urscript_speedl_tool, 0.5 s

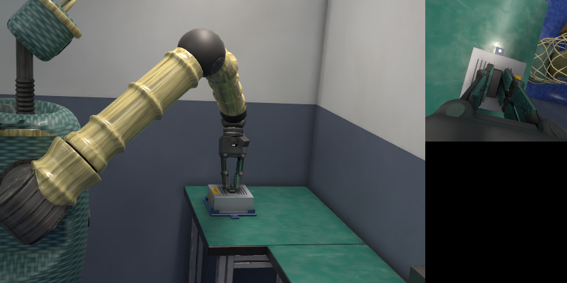R 93 545 1728, 2 94 -33, -99 -3 -16, 21. Base. Camera 1430, 1 23 97, 100 -6 0

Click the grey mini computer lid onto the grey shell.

speedl(in_tool([0.007, 0.000, -0.019, 0.01, -0.01, 0.00]), a=5)
rq_move(233)
set_base([0.000, 0.000, 0.000])
